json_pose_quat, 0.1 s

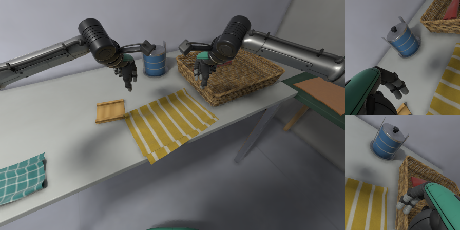R 582 -101 171, 3 0 -100, 99 15 3, 35, tips 15 22 125, 24 72 126, 6 72 125, -10 40 66, -22 39 59. L 574 147 169, 3 1 -100, -100 0 -3, 35, tips 15 -22 125, 24 -72 125, 6 -72 125, -10 -40 66, -21 -39 59. Base. Head 0 42. Camera 128 0 495, 67 0 -74, 0 -100 0
{"right": {"position": [0.582, -0.101, 0.171], "rotation": [0.011, 0.652, 0.758, 0.011], "gripper": 0.035, "thumb": [0.015, 0.022, 0.125], "index": [0.024, 0.072, 0.126], "middle": [0.006, 0.072, 0.125], "ring": [-0.010, 0.040, 0.066], "little": [-0.022, 0.039, 0.059]}, "left": {"position": [0.574, 0.147, 0.169], "rotation": [0.015, -0.709, 0.705, -0.007], "gripper": 0.035, "thumb": [0.015, -0.022, 0.125], "index": [0.024, -0.072, 0.125], "middle": [0.006, -0.072, 0.125], "ring": [-0.010, -0.040, 0.066], "little": [-0.021, -0.039, 0.059]}, "base": [0.000, 0.000, 0.000], "head": [0.000, 0.733]}

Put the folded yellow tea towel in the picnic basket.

{"right": {"position": [0.583, -0.101, 0.171], "middle": [0.006, 0.073, 0.125], "ring": [-0.010, 0.041, 0.066], "little": [-0.021, 0.040, 0.059]}, "left": {"middle": [0.006, -0.072, 0.126]}, "base": [-0.004, 0.051, -0.098], "head": [0.001, 0.735]}
